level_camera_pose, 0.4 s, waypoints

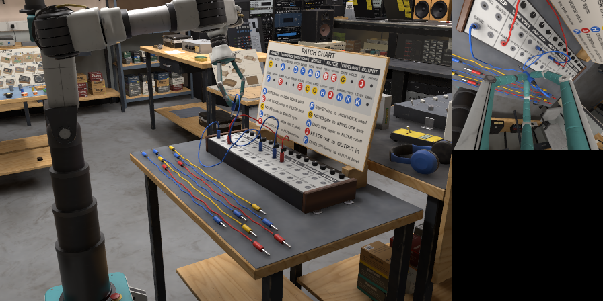R 14 373 1547, 19 93 -30, 52 -35 -78, 8, tips 0 -7 198, 12 6 200, -9 2 199. Base. Camera 607, -1 34 94, 100 2 0
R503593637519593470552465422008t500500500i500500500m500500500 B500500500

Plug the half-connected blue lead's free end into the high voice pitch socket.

R520603641535578448546437438000t500503499i490496496m509497497
